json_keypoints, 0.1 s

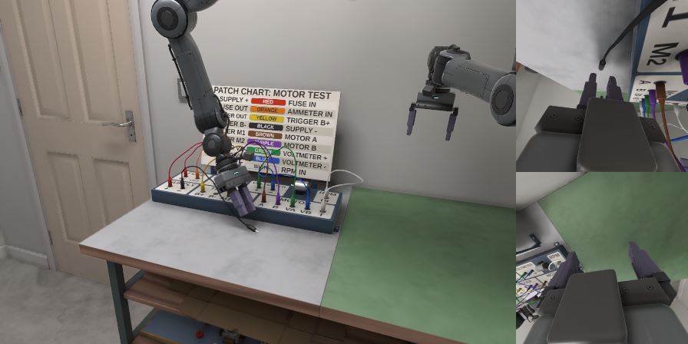R 370 -78 1121, 1 2 -100, 1 -100 -2, 94. L -6 324 918, -12 -57 -81, 98 -20 0, 22. Base. Camera -732 -156 1353, 80 49 -34, 52 -85 1
{"right": {"points": [368.9, -80.7, 1241.5, 368.7, -21.2, 1122.7, 370.3, -135.2, 1120.3]}, "left": {"points": [7.8, 392.5, 1015.7, 14.3, 319.6, 918.3, -26.9, 328.0, 918.3]}, "base": [0.0, 0.0, 0.000]}

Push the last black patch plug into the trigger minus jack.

{"right": {"points": [368.7, -80.6, 1241.3, 368.5, -21.1, 1122.6, 370.1, -135.0, 1120.2]}, "left": {"points": [7.2, 392.8, 1014.5, 13.8, 319.4, 917.5, -27.4, 328.0, 917.4]}, "base": [-0.1, 0.1, 0.000]}
